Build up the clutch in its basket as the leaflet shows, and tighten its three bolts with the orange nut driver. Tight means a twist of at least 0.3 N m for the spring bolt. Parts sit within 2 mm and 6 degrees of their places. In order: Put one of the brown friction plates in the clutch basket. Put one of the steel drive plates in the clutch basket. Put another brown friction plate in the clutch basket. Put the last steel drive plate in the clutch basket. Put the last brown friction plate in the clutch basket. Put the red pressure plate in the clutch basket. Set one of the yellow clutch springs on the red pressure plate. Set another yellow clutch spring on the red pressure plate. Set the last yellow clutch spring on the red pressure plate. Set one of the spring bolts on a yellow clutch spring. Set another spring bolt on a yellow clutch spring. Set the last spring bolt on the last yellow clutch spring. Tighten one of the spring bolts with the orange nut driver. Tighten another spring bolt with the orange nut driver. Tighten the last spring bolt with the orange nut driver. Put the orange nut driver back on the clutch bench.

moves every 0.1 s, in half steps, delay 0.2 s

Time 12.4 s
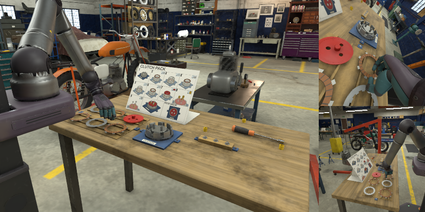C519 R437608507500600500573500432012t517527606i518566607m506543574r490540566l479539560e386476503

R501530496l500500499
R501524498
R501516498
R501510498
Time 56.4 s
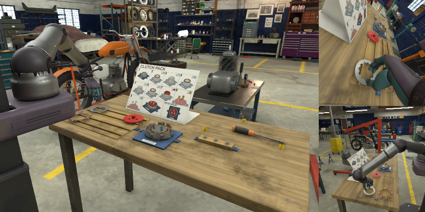C519 R403602574498600497570500428024t515527624i524567625m506567625r490541566l479539560e381506516

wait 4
R501498498
R502498499
hold
hold
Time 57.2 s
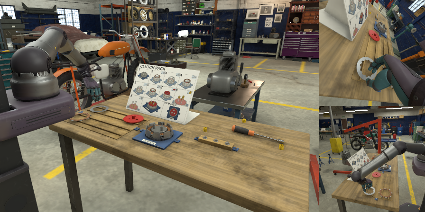C519 R401602575497600497570500429024t515527624i524567625m506567625r490541566l479539560e381508517

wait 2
R499504496
R499512496
R499526496500498500500
R497534495
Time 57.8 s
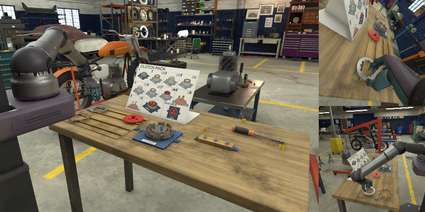C519 R401602576497600497570500429024t515527624i524567625m506567625r490541566l479539560e381509517

R497538495
R497538495
R499532496
R501526496
